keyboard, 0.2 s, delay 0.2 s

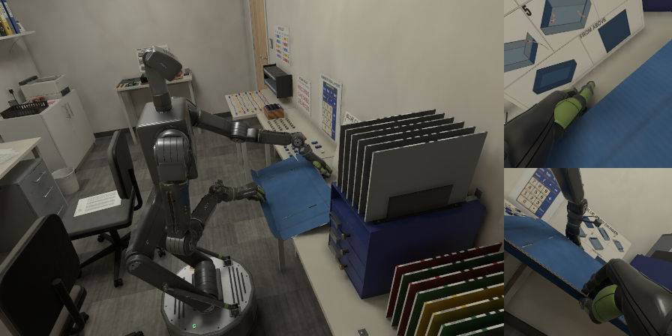R -37 812 1104, 60 79 16, 76 -62 19, 0, tips 15 36 122, 21 48 124, 3 48 124, -12 48 120, -27 49 109. L 247 830 1249, -9 97 -21, -99 -8 7, 0, tips 64 -96 80, 23 -81 105, 5 -84 111, -14 -78 106, -32 -68 91. Base. Camera 834, -5 50 86, 99 10 0

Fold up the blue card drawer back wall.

R> d1 r3 w1 k1 j2
